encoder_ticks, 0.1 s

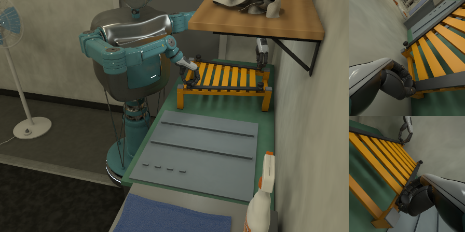R joints 106 10 -92 115 62 -67 61, 396 104 150, 0 0 -100, 62 78 0, 20, tips 15 30 124, 24 64 125, 5 65 125. L joints 109 94 -95 90 110 -62 -36, 457 533 151, 0 1 -100, -89 45 1, 20, tips 15 -29 124, 24 -64 125, 6 -65 125. Torso joints 235. Base. Camera 1431 -701 852, -68 47 -57, 57 82 -1
3253,2156,1003,3359,2755,1288,2747,20,15,30,124,24,64,125,5,65,125,3291,3117,966,3069,3295,1342,1643,20,15,-29,124,24,-64,125,6,-65,125,235,0,0,2048

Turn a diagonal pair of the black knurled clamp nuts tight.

3261,2066,1005,3352,2704,1070,3082,6,16,37,122,23,60,124,5,61,124,3271,3014,973,2875,3459,1162,1263,5,15,-37,122,24,-60,124,6,-61,124,235,0,0,2048
